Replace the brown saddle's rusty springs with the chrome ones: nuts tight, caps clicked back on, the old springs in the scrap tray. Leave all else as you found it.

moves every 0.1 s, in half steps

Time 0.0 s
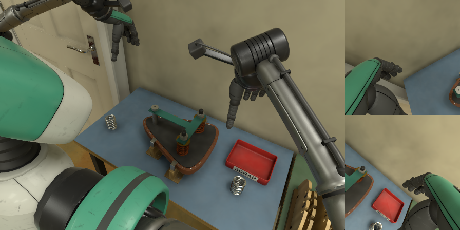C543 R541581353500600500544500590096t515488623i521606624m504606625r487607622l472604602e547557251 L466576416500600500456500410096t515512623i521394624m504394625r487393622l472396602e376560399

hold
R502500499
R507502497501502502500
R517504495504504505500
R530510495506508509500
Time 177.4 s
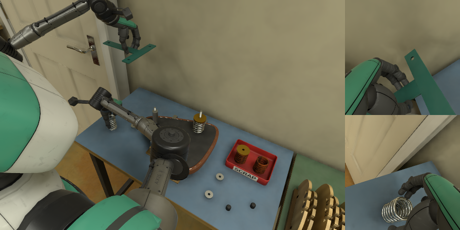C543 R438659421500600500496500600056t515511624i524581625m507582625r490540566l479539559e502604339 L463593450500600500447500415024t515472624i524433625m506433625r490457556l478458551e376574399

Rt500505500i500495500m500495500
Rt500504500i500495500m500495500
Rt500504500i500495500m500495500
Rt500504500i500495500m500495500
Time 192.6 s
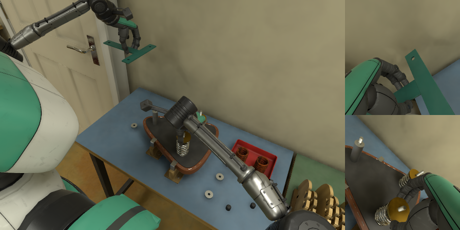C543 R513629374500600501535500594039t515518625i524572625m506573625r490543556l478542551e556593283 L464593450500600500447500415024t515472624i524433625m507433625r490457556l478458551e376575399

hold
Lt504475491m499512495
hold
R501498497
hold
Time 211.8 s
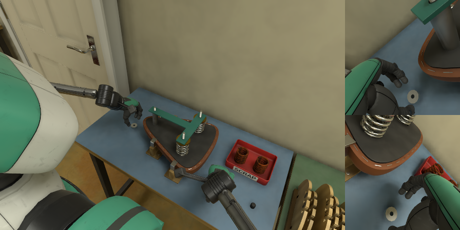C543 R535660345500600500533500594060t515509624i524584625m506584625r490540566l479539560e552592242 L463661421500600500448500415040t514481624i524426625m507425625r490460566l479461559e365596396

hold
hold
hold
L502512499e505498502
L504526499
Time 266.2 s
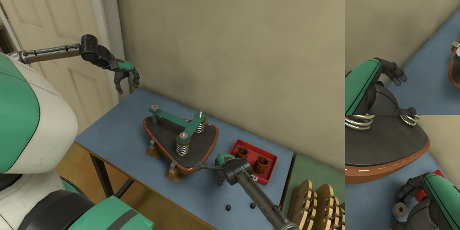C543 R546667360500600500513500599040t515520624i524574626m506574625r490540566l478539559e557586259 L460623428500600500429500429050t515486624i524421626m507421625r490460566l478461560e359584394

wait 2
Rt500505500i499494500m500495500
hold
Ri500494500m500495500
Rt500504500i500494500m500495500
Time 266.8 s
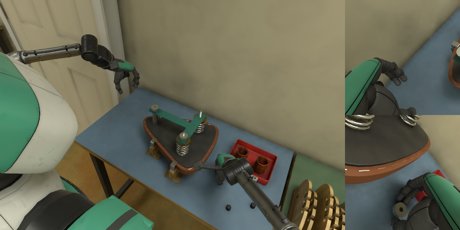C543 R546667360500600500513500599030t515524624i523569626m506570625r490540566l478539559e557586259 L460623428500600500429500429050t515486624i524421626m507421625r490460566l478461560e359584394

Rt500504500i500494500m500495500
Rt500504500i500494500m500495500
Rt500504500i500494500m500495500
Rt499500500i500494500m500499500
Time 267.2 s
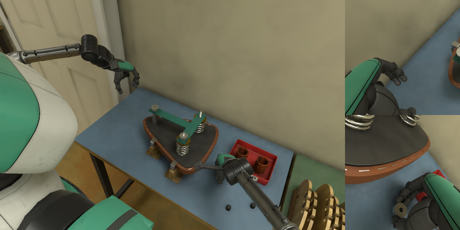C543 R546667360500600500513500599021t515527625i524562626m506565626r490540566l478539559e557586259 L460623428500600500429500429050t515486624i524421626m507421625r490460566l478461560e359584394

Rt500501499i500498499m500499499
Rt501509498i499497499m500497499r500500499l501500499
Rt502516496i499495498m500493498r500500497l501500497
Rt502514497m500494498
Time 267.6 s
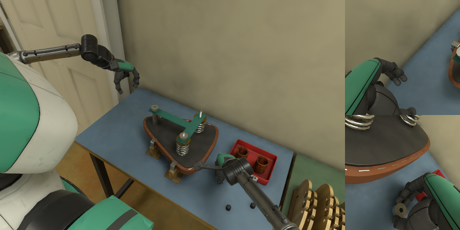C543 R546667360500600500513500599019t515528624i524561626m506564626r490540565l479539558e557586259 L460623428500600500429500429050t515486624i524421626m507421625r490460566l478461560e359584394

R500490500t501513497i499493498m500493498r500500497
R500474500500502500500m500493497r500500497l501500498
R499450503500504500500l501501498
R495424510500506500500t501514496r500500497l501501498
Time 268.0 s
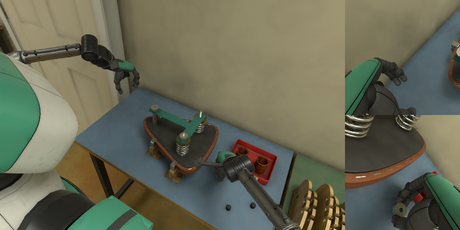C543 R546664360500600500514500599019t516528624i524561626m507564626r490540562l479539556e557586258 L461623428500600500429500429050t515486624i524421626m507421625r490460566l478461560e359584394

R490406523500510500500r500500497l500500498
R486400536500512500500m499493497l500500498e502470523
R480402547500512500500t501516495i499492497m499492496r500501497l500500498e504462537
R477404556500512500500t501518495m499491497l500501498e502460555
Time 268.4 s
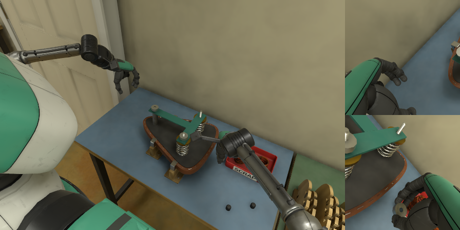C543 R543642367500600500522500597018t516529624i524560626m506564625r491540558l479540553e557580261 L460623428500600500429500429050t515486624i524421626m507421625r490460566l478461560e359584394

R474412564500512500500e498460567
R472418571500512500500r499501499e495460575
R468424577501510502500t501517495m500491496l500501499e488456580
R466430582501510502500
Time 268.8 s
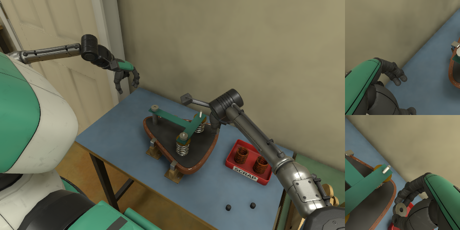C543 R538625381500600500531500595018t516529624i524560625m506564626r490541557l479541551e556571277 L460623428500600500429500429050t515486624i524421626m507421625r490460566l478461560e359584394

R466440582500512500500i498492497r500501499
R469456579500512500500
R474476564502508499500
R483498543502506499500
